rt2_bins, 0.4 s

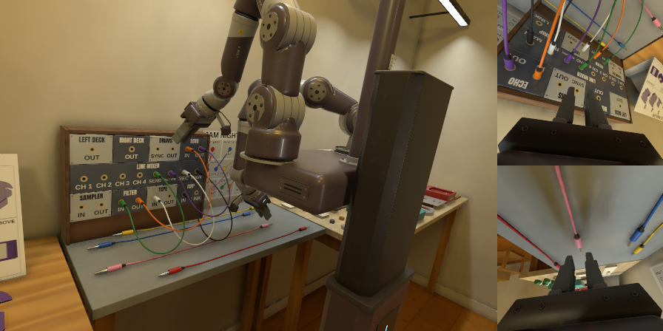R 320 -108 58, 1 -64 -77, 100 2 0, 22. L 415 223 333, 59 26 -76, -41 91 -1, 22. Base. Camera -372 647 456, 72 -66 -21, -65 -75 12

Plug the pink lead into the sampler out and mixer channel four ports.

0 128 129 123 128 128 128 194 128 128 129 128 128 128 194 128 128 128
